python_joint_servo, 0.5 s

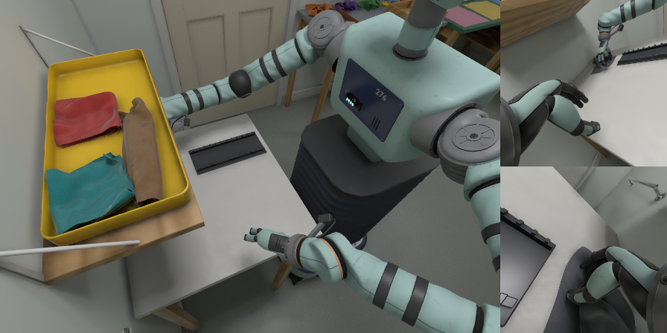R joints 52 30 -16 56 100 -95 -38, 594 -210 13, -2 0 -100, 24 97 0, 45, tips 13 10 104, 17 68 105, 4 67 105. L joints 65 79 -75 124 68 -26 49, 445 153 112, -4 -34 -94, -81 57 -17, 40, tips 13 -13 105, 18 -66 105, 3 -66 106. Torso joints 226. Base. Camera 583 335 709, -26 -53 -80, -91 41 3
right.servo_j([0.905, 0.521, -0.285, 0.979, 1.750, -1.666, -0.671])
right.gripper.move(0.045)
right.move_thumb(0.013, 0.010, 0.104)
right.move_index(0.017, 0.068, 0.105)
right.move_middle(0.004, 0.067, 0.105)
left.servo_j([1.129, 1.387, -1.313, 2.163, 1.188, -0.448, 0.856])
left.gripper.move(0.040)
left.move_thumb(0.013, -0.013, 0.105)
left.move_index(0.018, -0.066, 0.105)
left.move_middle(0.003, -0.066, 0.106)
torso.move(0.226)
base.move(0.000, 0.000, 0.000)

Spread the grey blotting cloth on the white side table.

right.servo_j([0.948, 0.442, -0.332, 0.963, 1.718, -1.655, -0.666])
right.gripper.move(0.046)
right.move_thumb(0.012, 0.011, 0.105)
right.move_index(0.018, 0.068, 0.105)
right.move_middle(0.003, 0.071, 0.106)
left.servo_j([1.130, 1.387, -1.314, 2.162, 1.190, -0.447, 0.854])
left.move_middle(0.003, -0.066, 0.105)
